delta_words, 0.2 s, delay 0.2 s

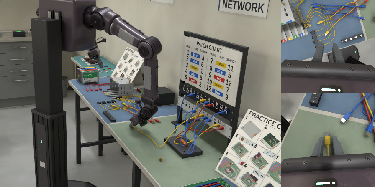R -8 784 1783, -42 70 58, 75 -10 66, 23. L -230 519 2105, 43 90 2, 4 1 -100, 23. Base. Camera 805, 1 31 95, 100 -4 0

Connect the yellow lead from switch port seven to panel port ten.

R down 4 away 1 tipaway 0 close 23 L right 0 B500500500
